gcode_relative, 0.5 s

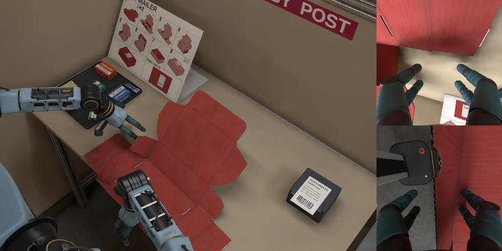R 339 -93 822, -9 1 -100, 99 -9 -9, 80, tips 19 -48 131, 19 48 132, -19 49 131, -19 -47 132. L 587 188 845, 44 -27 -86, 9 96 -26, 64, tips 19 40 131, 19 -40 131, -19 -40 132, -19 40 131. Base. Camera 44 -576 1919, 48 44 -76, 67 -74 0

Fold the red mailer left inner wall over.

T1 G91 G1 X-13.8 Y0.7 Z0.4 A0.0 B0.0 C0.3 S96.7
T1 M100 (thumb) 0.0 -6.4 0.1
T1 M100 (index) 0.0 7.9 -1.5
T1 M100 (middle) 0.0 9.0 0.3
T1 M100 (ring) 0.0 -7.1 0.1
T2 G91 G1 X-14.3 Y1.6 Z-8.3 A-0.3 B0.3 C0.4 S64.5
